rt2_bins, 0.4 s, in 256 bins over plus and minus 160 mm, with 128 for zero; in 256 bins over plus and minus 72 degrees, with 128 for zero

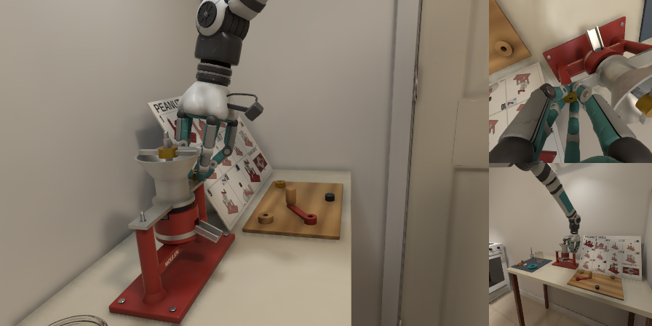R 661 -327 153, 25 6 -97, 96 -12 24, 22, tips 0 -15 149, 14 -8 152, 14 13 153, -7 22 154, -21 2 153. Base. Camera 624 274 320, -7 -96 -27, -99 9 -6

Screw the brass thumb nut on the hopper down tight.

0 129 128 129 133 131 96 243 128 128 128 128 128 128 128 128 128 128 128 128 128 128 128 128 128 128
